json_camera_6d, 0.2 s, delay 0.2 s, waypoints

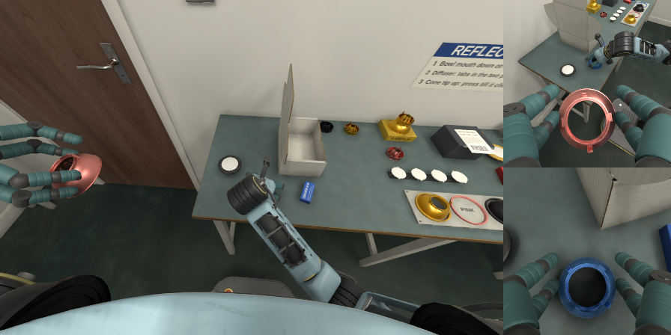R 45 57 612, 24 0 97, 92 31 -23, 64, tips 19 -40 131, 19 40 131, -19 43 131, -19 -43 131. L -297 -6 303, 70 7 71, 45 73 -52, 64, tips 19 40 131, 19 -40 131, -19 -42 131, -19 42 131. Base. Camera 1363, 0 -58 -82
{"right": {"position": [0.045, 0.057, 0.612], "rotation": [0.305, -0.949, -0.078, 0.921, 0.314, -0.229], "gripper": 0.064, "thumb": [0.019, -0.040, 0.131], "index": [0.019, 0.040, 0.131], "middle": [-0.019, 0.043, 0.131], "ring": [-0.019, -0.043, 0.131]}, "left": {"position": [-0.297, -0.006, 0.303], "rotation": [0.554, -0.683, -0.476, 0.451, 0.726, -0.519], "gripper": 0.064, "thumb": [0.019, 0.040, 0.131], "index": [0.019, -0.040, 0.131], "middle": [-0.019, -0.042, 0.131], "ring": [-0.019, 0.042, 0.131]}, "base": [0.000, 0.000, 0.000]}

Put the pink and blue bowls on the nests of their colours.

{"right": {"position": [0.035, 0.066, 0.556], "rotation": [0.305, -0.949, -0.078, 0.921, 0.314, -0.229], "gripper": 0.064, "thumb": [0.019, -0.040, 0.131], "index": [0.019, 0.041, 0.131], "middle": [-0.019, 0.035, 0.130], "ring": [-0.019, -0.036, 0.131]}, "left": {"position": [-0.297, -0.006, 0.302], "rotation": [0.553, -0.683, -0.476, 0.451, 0.727, -0.519], "gripper": 0.064, "thumb": [0.019, 0.041, 0.131], "index": [0.019, -0.040, 0.131], "middle": [-0.019, -0.011, 0.126], "ring": [-0.019, 0.011, 0.126]}, "base": [0.000, 0.001, 0.000]}
